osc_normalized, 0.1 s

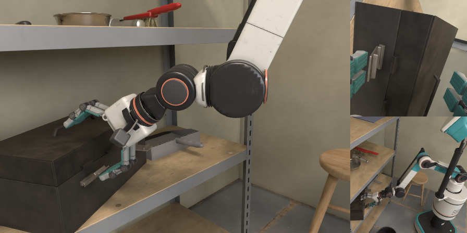R 233 838 695, 24 80 -55, 16 53 83, 120. Camera -314 624 908, 97 5 -26, 4 -100 -3

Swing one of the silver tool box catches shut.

[-0.004, -0.004, -0.016, -0.053, 0.016, 0.000, -0.57]
